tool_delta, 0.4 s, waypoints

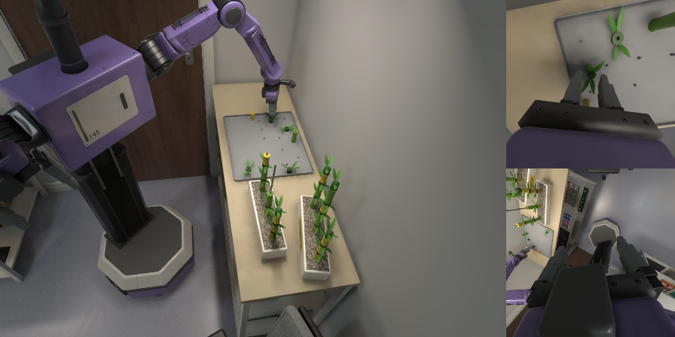R -340 488 306, 27 96 13, -69 28 -66, 94. L 151 938 1123, 14 99 -2, -17 0 -99, 31. Base. Camera 1014, 5 77 63, 100 -6 0

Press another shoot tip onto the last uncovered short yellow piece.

R500500500 L497503519500500501500 B500500500
